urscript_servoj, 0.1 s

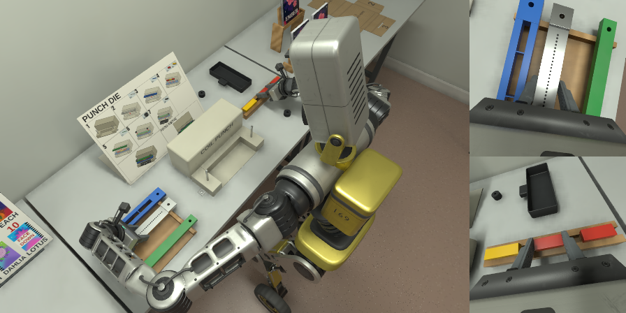R joints 9 56 -22 120 -154 57 41, 495 -301 862, 76 4 -64, 5 -100 0, 53. L joints 53 81 -66 78 -64 78 -97, 390 453 849, 2 -47 -88, -100 -6 1, 40. Torso joints 382. Base. Camera -95 520 1863, 38 -41 -83, -74 -68 0
servoj([0.1604, 0.9860, -0.3838, 2.0867, -2.6947, 0.9920, 0.7201]) # right
rq_move(131) # right
servoj([0.9274, 1.4059, -1.1591, 1.3534, -1.1150, 1.3698, -1.6945]) # left
rq_move(163) # left
set_torso([0.382])
set_base([0.000, 0.000, 0.0000])

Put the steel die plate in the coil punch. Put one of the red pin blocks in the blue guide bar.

servoj([0.1649, 0.9896, -0.3816, 2.0922, -2.6888, 0.9993, 0.7197]) # right
rq_move(155) # right
servoj([0.9320, 1.4085, -1.1561, 1.3567, -1.1159, 1.3772, -1.6916]) # left
rq_move(254) # left
set_base([0.000, 0.000, -0.0002])
